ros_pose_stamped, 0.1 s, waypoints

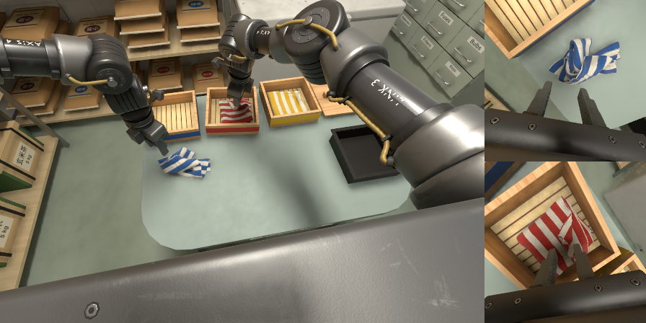R 704 -106 83, 20 1 -98, 86 -47 17, 28. L 521 170 121, 0 0 -100, -71 -70 0, 45. Camera 115 -12 681, 48 -9 -87, -18 -98 0
right_pose: {position: {x: 0.7044, y: -0.1058, z: 0.0832}, orientation: {x: 0.854, y: 0.511, z: 0.091, w: 0.045}}
right_gripper: {position: 0.0280}
left_pose: {position: {x: 0.5208, y: 0.1701, z: 0.1214}, orientation: {x: -0.923, y: 0.384, z: 0.000, w: 0.001}}
left_gripper: {position: 0.0447}

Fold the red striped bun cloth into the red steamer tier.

right_pose: {position: {x: 0.7066, y: -0.1052, z: 0.0669}, orientation: {x: 0.854, y: 0.510, z: 0.091, w: 0.045}}
left_pose: {position: {x: 0.5211, y: 0.1695, z: 0.1213}, orientation: {x: -0.923, y: 0.384, z: 0.000, w: 0.001}}
